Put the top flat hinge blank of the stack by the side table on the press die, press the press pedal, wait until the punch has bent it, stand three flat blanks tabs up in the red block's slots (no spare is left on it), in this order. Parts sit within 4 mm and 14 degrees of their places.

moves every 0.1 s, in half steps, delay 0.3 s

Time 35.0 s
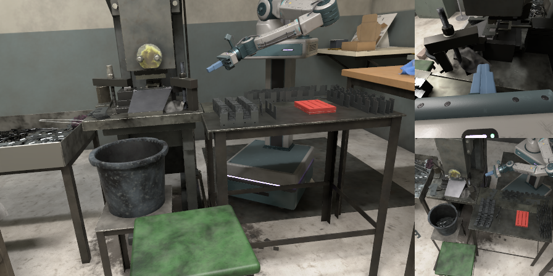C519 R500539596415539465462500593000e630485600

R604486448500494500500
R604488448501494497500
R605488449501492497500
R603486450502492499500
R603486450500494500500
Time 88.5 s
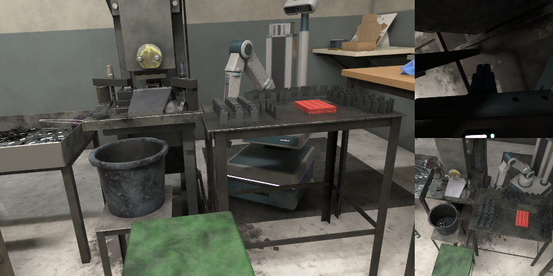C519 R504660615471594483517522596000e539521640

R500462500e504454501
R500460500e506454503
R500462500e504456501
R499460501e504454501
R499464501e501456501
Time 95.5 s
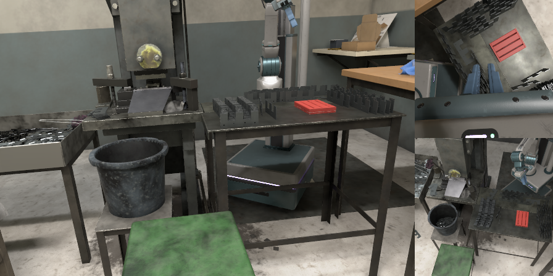C519 R585499563540591486468500405013e581456656

hold
hold
hold
R486524494499494499500e503504486
R470548487499488499500
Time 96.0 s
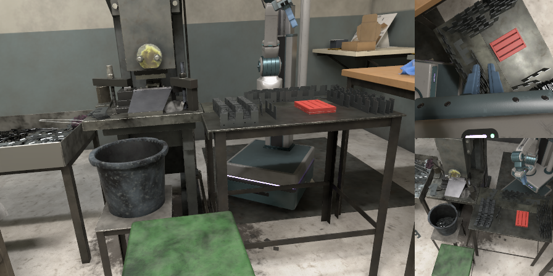C519 R585500563540591487467500405013e581456656

R453574479500482500500
R444588477500478500500
R438598474500478500500
R439598473500478500500
R441596474500476500500
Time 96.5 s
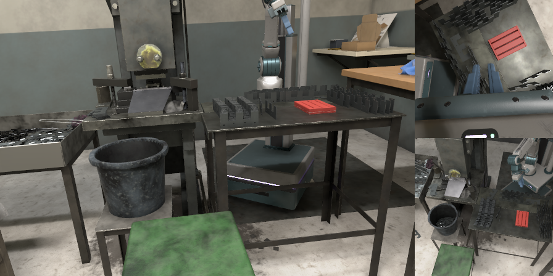C519 R580508560541590489475500403013e580458651

R441596474499476501500
R441594474499478501500
R444590477499480501500
R455572483500484500500
R469550489500488500500
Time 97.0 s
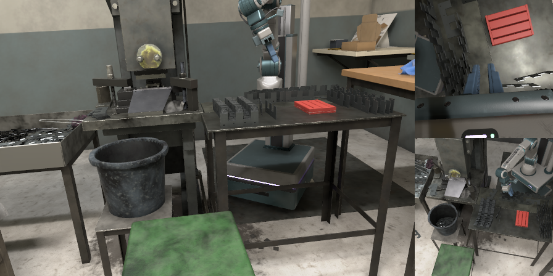C519 R564534554543590498497500400013e573467634

R484526493
hold
hold
hold
hold
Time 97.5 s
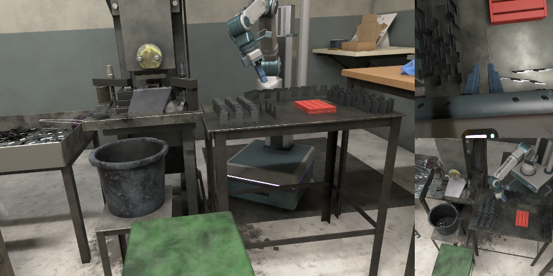C519 R553550549543590504510500400013e567476623

hold
hold
hold
hold
R500514523
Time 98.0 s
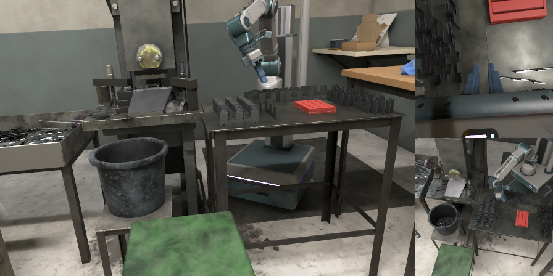C519 R553550549543590504510499400013e567475623

R501528547501500501500
R503536565
R504542569
R503548554
R501552530
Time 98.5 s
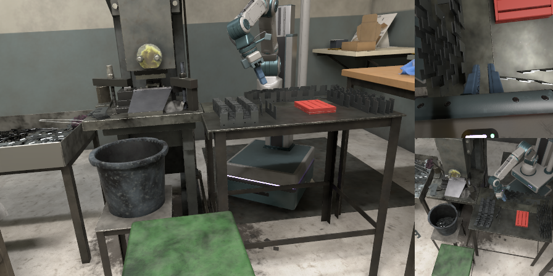C519 R553552554542590504510500400013e567473626

R501550510501500501500
R500540503
R500526500
R500514500
R500506500
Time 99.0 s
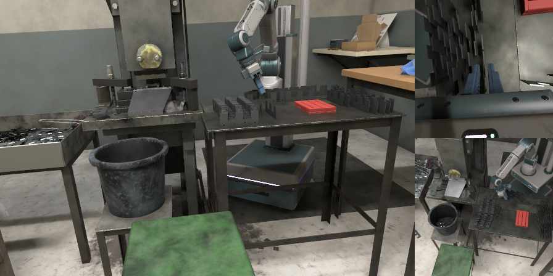C519 R554564565542591504509500400013e568470630

hold
hold
R500500500500500500487
hold
hold
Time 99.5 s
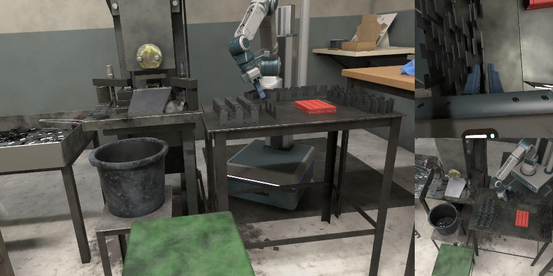C519 R554568565542591504509500400013e568471629

hold
hold
hold
hold
R500484500
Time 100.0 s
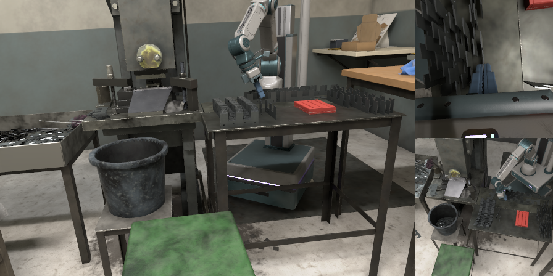C519 R554568565542591504509501400001e568471629

R500466500
R499446501497502500500
R501438499499504499500
R511434492500512500500
R526442483500520500500
